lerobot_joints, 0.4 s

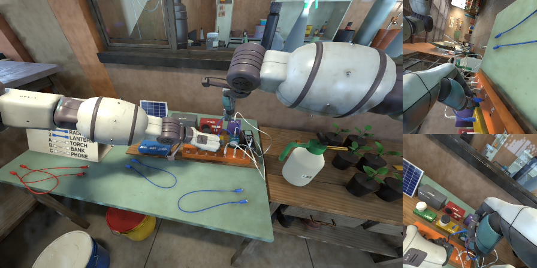R joints 122 37 -87 115 57 -85 79, 724 -24 252, 0 0 -100, 100 0 0, 0, tips 24 48 134, 28 64 136, 9 55 80. L joints 123 47 -119 113 54 -2 -21, 714 8 94, 64 -31 -71, 24 95 -20, 0, tips 20 -47 154, 24 -68 156, 9 -55 84. Torso joints 408. Base. Camera 229 11 587, 75 10 -66, 14 -99 0
{"right_j1.pos": 122.1, "right_j2.pos": 36.7, "right_j3.pos": -87.3, "right_j4.pos": 114.8, "right_j5.pos": 57.2, "right_j6.pos": -85.4, "right_j7.pos": 78.6, "right_grip.pos": 0, "right_thumb_x.pos": 24.1, "right_thumb_y.pos": 48.0, "right_thumb_z.pos": 133.5, "right_index_x.pos": 28.1, "right_index_y.pos": 64.5, "right_index_z.pos": 135.7, "right_middle_x.pos": 8.7, "right_middle_y.pos": 55.3, "right_middle_z.pos": 79.9, "left_j1.pos": 123.1, "left_j2.pos": 46.8, "left_j3.pos": -118.6, "left_j4.pos": 112.7, "left_j5.pos": 53.6, "left_j6.pos": -2.0, "left_j7.pos": -20.6, "left_grip.pos": 0, "left_thumb_x.pos": 20.2, "left_thumb_y.pos": -47.4, "left_thumb_z.pos": 154.4, "left_index_x.pos": 24.4, "left_index_y.pos": -68.3, "left_index_z.pos": 156.0, "left_middle_x.pos": 8.9, "left_middle_y.pos": -54.9, "left_middle_z.pos": 83.5, "t1.pos": 407.8, "forward.pos": 0.0, "left.pos": 0.0, "turn_left.pos": 0.0}

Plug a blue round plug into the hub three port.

{"right_j1.pos": 122.0, "right_j2.pos": 36.7, "right_j3.pos": -87.3, "right_j4.pos": 114.7, "right_j5.pos": 57.2, "right_j6.pos": -85.4, "right_j7.pos": 78.6, "right_grip.pos": 0, "right_thumb_x.pos": 24.8, "right_thumb_y.pos": 52.7, "right_thumb_z.pos": 131.1, "right_index_x.pos": 28.8, "right_index_y.pos": 60.6, "right_index_z.pos": 133.6, "right_middle_x.pos": 8.7, "right_middle_y.pos": 55.1, "right_middle_z.pos": 80.2, "left_j1.pos": 121.1, "left_j2.pos": 47.7, "left_j3.pos": -117.5, "left_j4.pos": 112.5, "left_j5.pos": 53.3, "left_j6.pos": -0.9, "left_j7.pos": -20.8, "left_grip.pos": 0, "left_thumb_x.pos": 21.6, "left_thumb_y.pos": -57.5, "left_thumb_z.pos": 151.3, "left_index_x.pos": 26.4, "left_index_y.pos": -56.8, "left_index_z.pos": 153.0, "left_middle_x.pos": 8.6, "left_middle_y.pos": -54.9, "left_middle_z.pos": 82.3, "t1.pos": 407.7, "forward.pos": 0.1, "left.pos": 0.0, "turn_left.pos": 0.0}
